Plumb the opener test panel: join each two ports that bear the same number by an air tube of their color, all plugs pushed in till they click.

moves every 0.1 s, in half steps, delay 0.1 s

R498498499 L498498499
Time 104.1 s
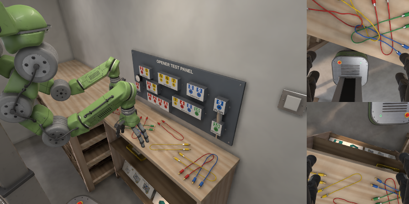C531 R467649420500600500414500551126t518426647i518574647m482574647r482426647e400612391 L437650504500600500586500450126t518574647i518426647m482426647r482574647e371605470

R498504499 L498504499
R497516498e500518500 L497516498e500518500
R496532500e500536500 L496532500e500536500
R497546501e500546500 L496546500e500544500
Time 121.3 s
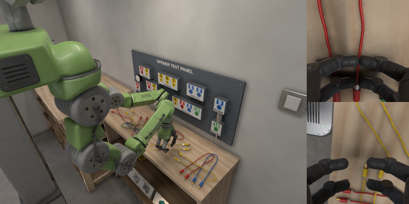C531 R509681433500600500562500579025t518480630i518520631m482520631r482480631e461636375 L506702500500600500418501442000t518508632i518494632m482490631r482508631e440618465

L497504498499500502500t500494495i500511493m500512494r500489494
Lt500490492i500516488m500516490r500484490
Lt500489492i500517488m500516489r500484489
Lt500490493m500516490r500484490
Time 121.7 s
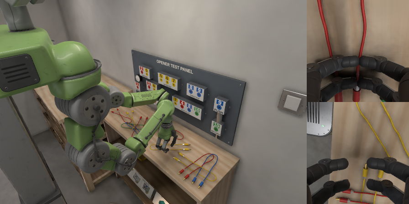C531 R509681433500600500562500579025t518480630i518520631m482520631r482480631e461636375 L506702501500600500418500442000t518508630i518495631m482492630r482506630e441617465

hold
Lm500515491
hold
hold
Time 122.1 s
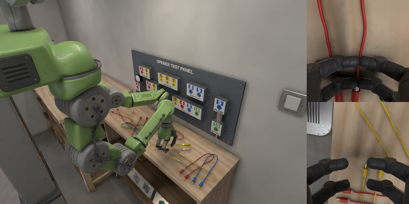C531 R509681433500600500562500579025t518480630i518520631m482520631r482480631e461636375 L506702500500600500418500442000t519507630i518495630m482492630r482506630e441617465

L497500494
L499498490
L502496478500506500500
L503492467500512500500i500515490r500486491
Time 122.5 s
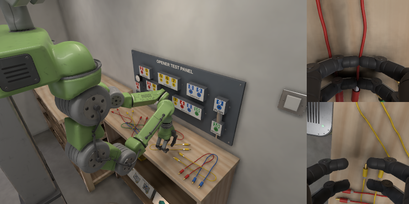C531 R509681433500600500562500579025t518480630i518520631m482520631r482480631e461636375 L506702500500600500418500442000t519507630i518495630m482492630r482506630e440617465

L504492458500516500500t500493496i500511493m500511494r500490494
L504492454500520500500t500496498i500508496m500507497r500493497
L500494456500520500500t500496497
L497498459500516500500t500495497m500508496r500493496
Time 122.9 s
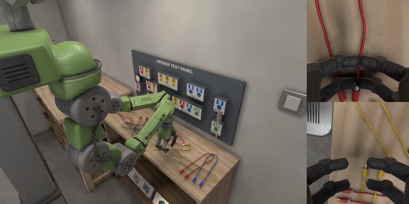C531 R509681433500600500562500579025t518480630i518520631m482520631r482480631e461636375 L507701490500600500411500454000t519508631i518495631m482492631r482506631e439622460

L495504469498510499500
L497506482498506499500
hold
L499500497
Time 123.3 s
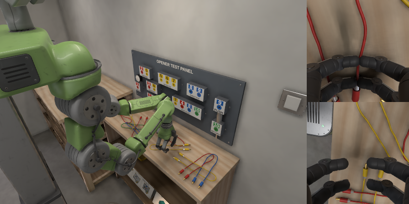C531 R509681433500600500562500579025t518480630i518520631m482520631r482480631e461636375 L507702485500600499408500460000t519508631i518495631m482492631r482506631e436625456

hold
hold
L496494495
L492490493
